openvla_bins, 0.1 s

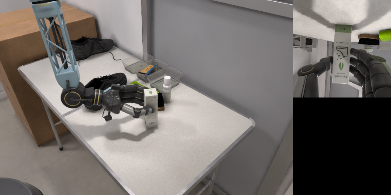R 1 26 911, 95 14 27, -14 -59 80, 43, tips 0 -36 176, 30 30 178, 0 30 178, -30 30 178. Camera 675, -2 -80 -60

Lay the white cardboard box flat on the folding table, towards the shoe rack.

128 126 126 128 127 131 45 128 128 128 128 128 128 128 127 128 128 127 128
